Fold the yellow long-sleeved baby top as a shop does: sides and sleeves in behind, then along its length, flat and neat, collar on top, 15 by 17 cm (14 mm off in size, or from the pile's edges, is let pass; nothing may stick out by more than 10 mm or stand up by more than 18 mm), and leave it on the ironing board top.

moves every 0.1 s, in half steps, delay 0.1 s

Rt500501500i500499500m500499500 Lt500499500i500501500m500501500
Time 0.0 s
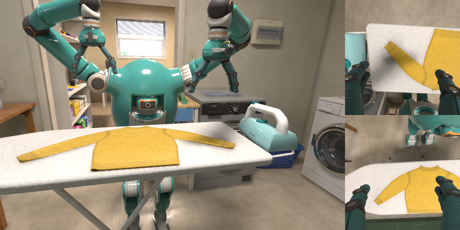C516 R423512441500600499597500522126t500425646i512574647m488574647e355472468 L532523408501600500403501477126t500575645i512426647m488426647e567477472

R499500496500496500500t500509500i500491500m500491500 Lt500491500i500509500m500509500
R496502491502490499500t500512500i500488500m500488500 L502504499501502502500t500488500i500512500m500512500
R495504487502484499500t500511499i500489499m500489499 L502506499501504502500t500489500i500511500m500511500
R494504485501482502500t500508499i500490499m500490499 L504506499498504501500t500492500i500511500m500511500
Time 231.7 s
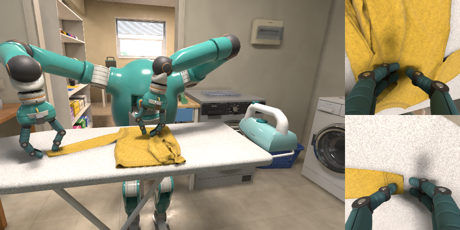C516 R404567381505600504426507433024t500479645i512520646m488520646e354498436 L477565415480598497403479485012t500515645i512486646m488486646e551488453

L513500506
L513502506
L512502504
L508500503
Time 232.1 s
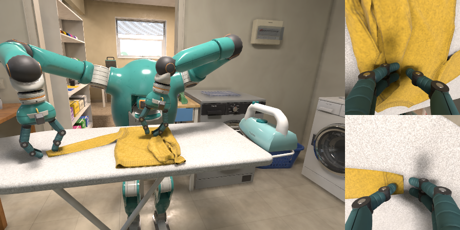C516 R404567381506600504426507433024t500479645i512520646m488520646e354498436 L480565417480598497403479485012t500515645i512486646m488486646e554488455

L503498501
L500490500
L500480500
L503474501e499484509
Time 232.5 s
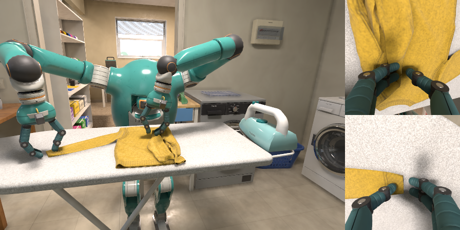C516 R404567381505600504426507433024t500479645i512520646m488520646e354498436 L481564417480598497403479485012t500515645i512486646m488486646e555487455

L507472502
L513468501
L520464503
L527466504
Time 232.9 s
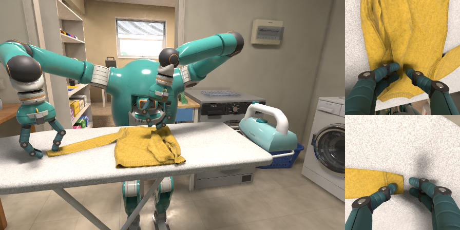C516 R404567381506600504426507433024t500479645i512520646m488520646e354498436 L483557417480598497403479485012t500515645i512486646m488486646e556484458

L535470508
L547472510
L557472514
L569474518e553496548
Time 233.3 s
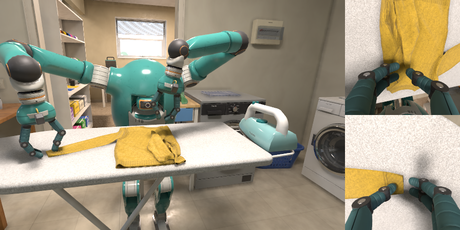C516 R404567381506600504426507433024t500479645i512520646m488520646e354498436 L492551419479598497403479485012t500515645i512486646m488486646e563483463

L579478521499500503500e558500557
L586480523e562508562
L591484525e561514564
L592488527501500502500e556518566
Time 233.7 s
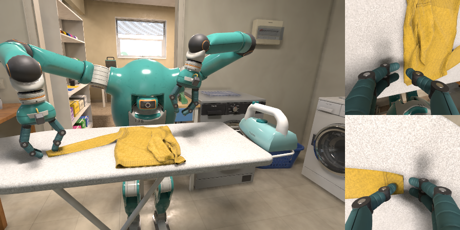C516 R404567381506600504426507433024t500479645i512520646m488520646e354498436 L509546424478597496404478485012t500515645i512486646m488486646e575483475

L589492526e551520566
R500504500 L581494522e542520559
R500506500 L569496518500500500500e532516550
L541500512
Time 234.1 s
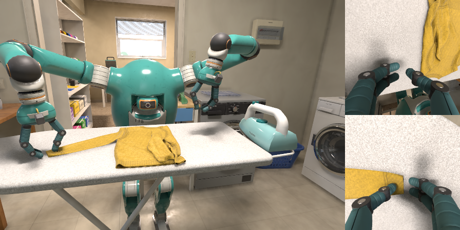C516 R404567381506600504426507433024t500479645i512520646m488520646e354498436 L525544429477597496404476485012t500515645i512486646m488486646e586488489

R500504500
hold
hold
Ri500500501
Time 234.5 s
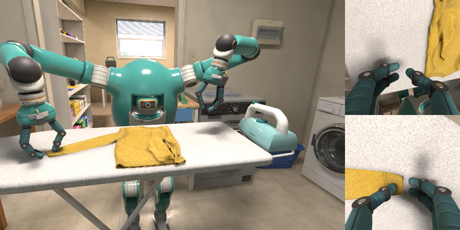C516 R404568381505600504426507433023t500479645i512520646m488520646e354499436 L530544430477597496404476484012t500515645i512486646m488486646e588489493

hold
Rt500504500i500496500m500496500 L500500500
R501504502
R503506503t500504500i500496500m500496500
R503504503t500504500i500496500m500496500
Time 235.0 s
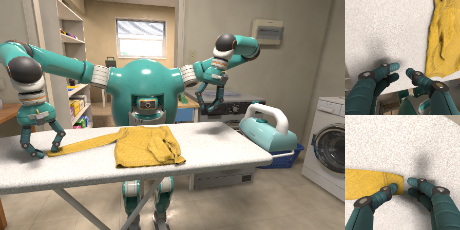C516 R404568381505600504426507433017t500482645i512517646m488517646e354499436 L530544430477597496404477484012t500515645i512486646m488486646e588489493

R503504503t500505500
R503504503i500496500m500496500
R504504505t500505500i500496501m500496501
Rt500505500
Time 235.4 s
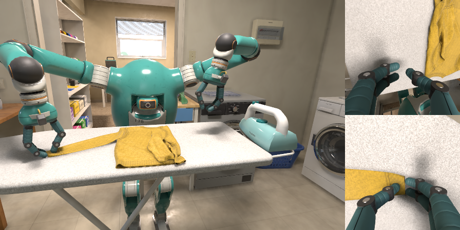C516 R405568382505600504426507433009t500487645i512513646m488513646e354499436 L530544430477597496404476484012t500515645i512486646m488486646e588489493

R503504503t500505500i500496500m500496500
Rt500505500i500495500m500495500
R501504504t500505500i500495500m500495500
R501504502t500505500i500495500m500495500
